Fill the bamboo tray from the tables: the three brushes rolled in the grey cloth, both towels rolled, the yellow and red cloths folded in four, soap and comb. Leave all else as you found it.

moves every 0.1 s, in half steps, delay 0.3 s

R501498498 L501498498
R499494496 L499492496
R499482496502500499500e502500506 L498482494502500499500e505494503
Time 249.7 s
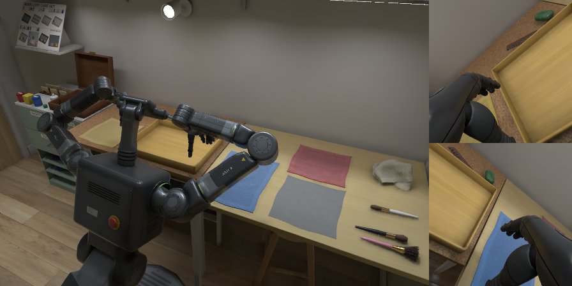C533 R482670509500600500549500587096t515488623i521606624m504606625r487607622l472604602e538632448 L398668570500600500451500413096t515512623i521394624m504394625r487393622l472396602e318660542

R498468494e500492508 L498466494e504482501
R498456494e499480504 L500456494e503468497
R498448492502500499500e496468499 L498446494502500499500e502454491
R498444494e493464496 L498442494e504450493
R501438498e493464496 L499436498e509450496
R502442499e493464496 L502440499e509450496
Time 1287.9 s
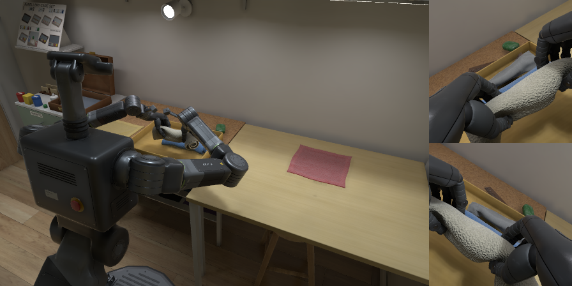C533 R465686551475596512529495596015t516529624i521561626m504559626r487554622l472554609e514661459 L440686563525596489446505416014t518469625i521439625m504442626r487446622l472446609e338661536

R505532503 L499530504
R504528501 L499526504
R502524499 L499524502499500502500
R504524499498502501500 L501524502
R504526499 L500524500
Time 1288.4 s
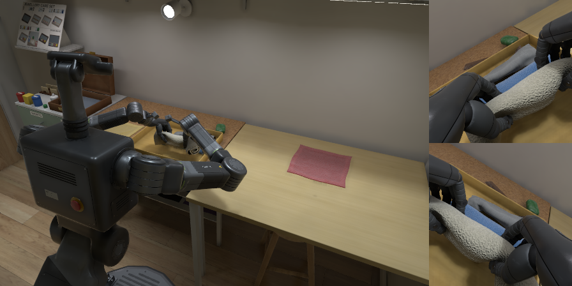C533 R466694553475596512528495596015t516529624i521561626m504559626r487554622l472554609e512666458 L440694565525596489446505416014t518469625i521439625m504442626r487446622l472446609e338665534

R504524499498500501500 L500524500500500500500
R505520497 L500520500498500501500
R507516496498500501500 L501516498
R507516496 L503514497498500501500
R507516496496502501500 L503514497498500501500
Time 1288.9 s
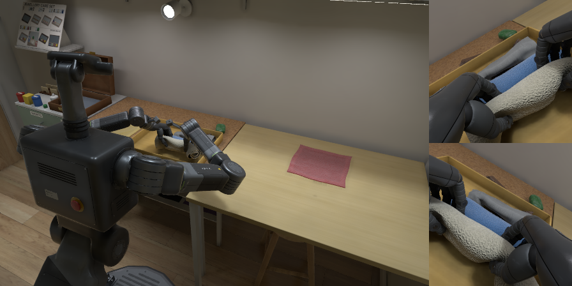C533 R466701553475596511528496596015t516529624i521561626m504559626r487554622l472554609e511669457 L441701565524596488446503416014t518469625i521439625m504442626r487446622l472446609e339668533

R507512494 L501512498
R504508493 L501508496
R504506493 L498506494
R504506493 L498506494
R504508493 L498506494
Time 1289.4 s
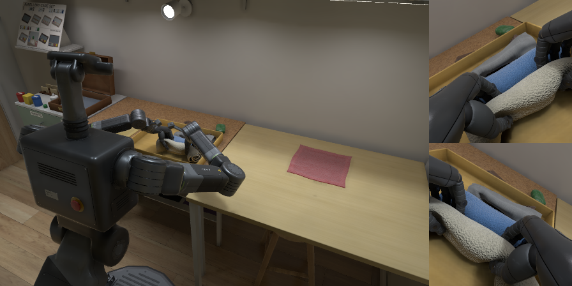C533 R467704553474596509529498596015t516529624i521561626m504559626r487554622l472554609e511670456 L442704565524596487446502416014t518469625i521439625m504442626r487446622l472446609e340670532

R502508493 L499506496
L499504496
R503502495
Lt498489497
hold
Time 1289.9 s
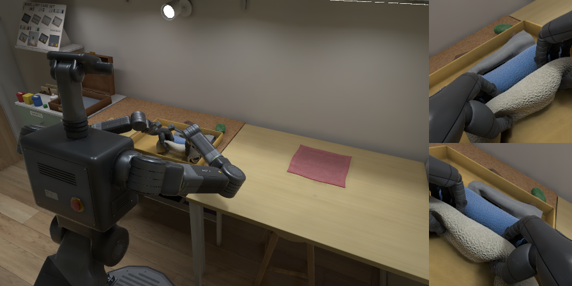C533 R467706552474596510529498596015t516529624i521561626m504559626r487554622l472554609e511671455 L442706564524596487446502416014t518469625i521439625m504442626r487446622l472446609e340671532

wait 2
Rt499508498i500495498m500498499r500502500l499503501 Lt497492498i500503499m500502499r500498501l500497501
R501498496502500499500t499495501i500509501m499511501r500511501l497514503 Lt497506500i500491501m500488500r499485502l496485503
Rt499480500i500523500m499523500r500530500l498527502 L497498497t497521500i500477501m500478500r500474501l498471502
R501498496t499476500i500526499m500526499r500532499l501531499 L497498497502500499500t497526500i500474500m501475499r501472499l500469499
R499498496t499478499i500522498m500520499r501524498l502522497 L498496494t498524499i500480499m501482499l502481497
R497498497501500498500t500489499i500510499m500511499r501512499l503511497 Lt499511499i500491499m500487499r500488499l502490497
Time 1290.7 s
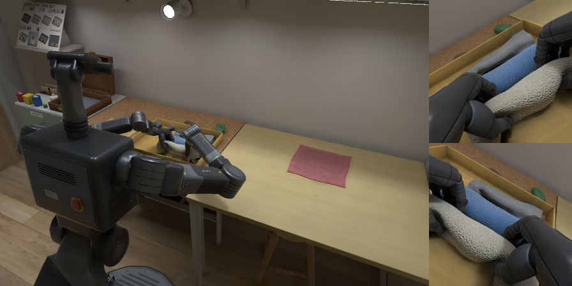C533 R468706552474596510529498596030t516524625i521570627m504568626r487565623l469567612e512671454 L442706564524596487446502416029t517475625i521430627m503432627r487433624l469431612e340671532

R497498497t500497500l501506498 L499498496502500499500r500493499l502494498
R497498497m500502500 Ll501494498
R499496496502500499500i500499500e506494498 L499498496m500499500
R499496496 L499498496502500499500
R499496496 L497498497
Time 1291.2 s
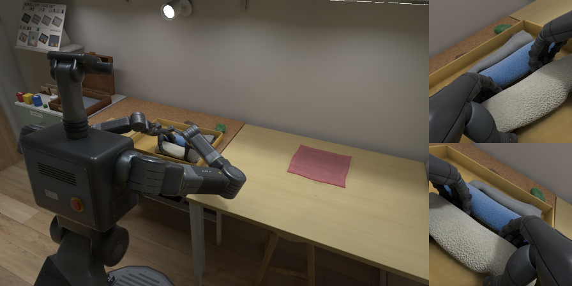C533 R468706551475596511529497596071t515504624i521590625m504589625r488590622l473590609e512671454 L442706563524596488446503416071t514496624i521411626m504411625r488411622l473410609e339671531

R499498496502500499500 L497498497
R499498496 L499496496501500498500e496494501
R499498496 L499496496
hold
hold
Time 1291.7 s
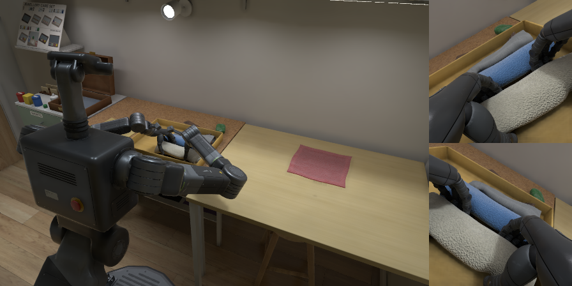C533 R468706551476596512529495596070t515504625i521589625m504589625r488590622l473590609e513670453 L441706563525596489446504416071t514496624i521411626m504410625r488410621l473410609e339671531

hold
R499492498 L499494498
R499486498 L499488498
R499482498 L499484496
R499484496 L499482496
R499484496 L499484496
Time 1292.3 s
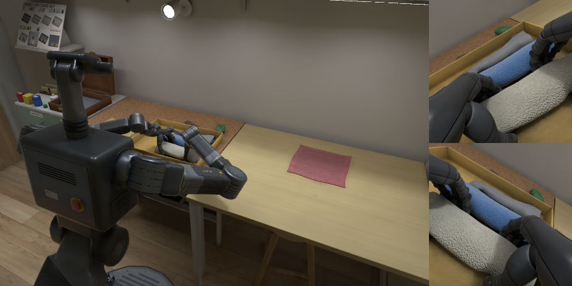C533 R467706550476596512529495596070t515504625i521589625m504589625r488590622l473590609e513670453 L441706563525596490446505416071t514496624i521411626m504410625r488410621l473410609e338671531

R497484497 L499482498
R498484499 L499484498
R498484499 L499482498
R499478498 L499480496
R499472496 L499472496
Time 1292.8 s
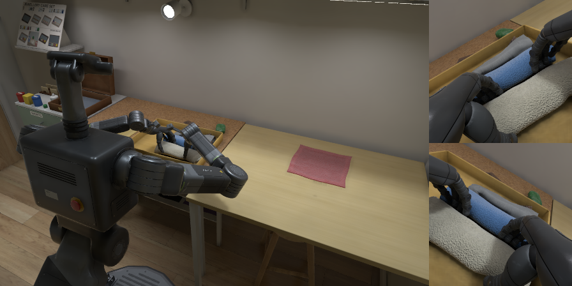C533 R467702550476596512529495596070t515504625i521589625m504589625r488590622l473590609e513669453 L441703562526596490446505416071t514496624i521411626m504410626r488410621l473410609e338669532

R499468496 L497468497
R499468496 L498466499
R499468496 L499468496
R499470496 L499472496
R499480498 L499480496
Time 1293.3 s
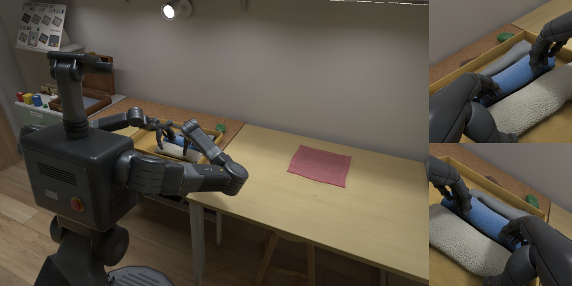C533 R467696550476596512529495596070t515504625i521589625m504589625r488590622l473590609e514666454 L441696562526596490446505416071t514496624i521411626m504410626r488410621l473410609e338667533

hold
hold
R498498499
hold
hold
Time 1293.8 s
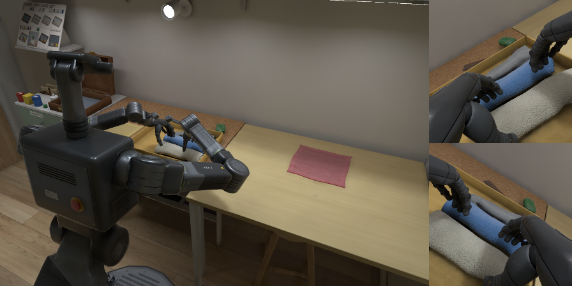C533 R467692549476596512529495596070t515504625i521589625m504589625r488590622l473590609e514665455 L441692561526596490446505416071t514496624i521411626m504410626r488410621l473410609e339665534

R503488487496498499500t500502500i500497500m500497500r500498500l500498500 L490488492497500505500t501496500i500501500m500503500r500503500l500502500
R504478474491498496500t500508500i500495500m500492500r500493500l500495500 L481478484496500509500t501494500i500507500m500508500r500505500l500504500
R506470467488500495500t500510500i500495500m500495500r500490500l500496500 L477470481495500512500i500510500m500505500r500505500l500504500
R506472466486500495500t500504500i500495500m500495500r500496500l499500499 L476472479495500512500t500495500m500505500r500505500l499500499
R508472467487500497500t500503500i500495500m500496500r500496500l499503498 L474472480495500514500t500495500m500504500r500505500l499498499
R508472469487498497500t500502500i500498500m500498500l499500498 L476474479495500514500t500499500i500500499m500501500r500505500l499497498
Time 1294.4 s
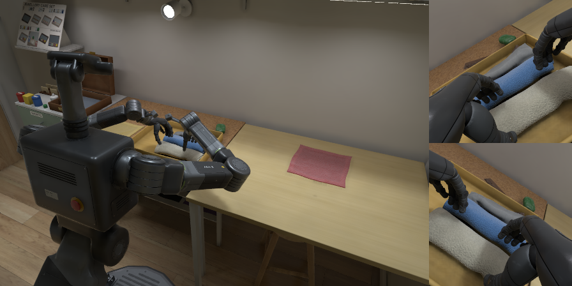C533 R468690547477597508528498596062t515508625i521586625m504585625r488586622l473585610e515664455 L439690560522597488446502416063t515492624i521414626m504415626r488414621l473415610e338664535

R506472467486498495500t501516498i500492499m500496499l499499498 L476472479493500512500t500492499i500505499m500502499l499501498
R505474470488498495500t500500499i500499500m500499500l499502498 L478474481495500512500t500498500i499500500m500502500l499495498
R503482479493500498500t500510499i500492500m500495500l499500499 L484482488496500507500t500494500i500503500m500503500l499500498
Rt499493501i500502501m500500501 Lt500501500i500498500m500501500l499500499
Lt500501500i500499500l500503500
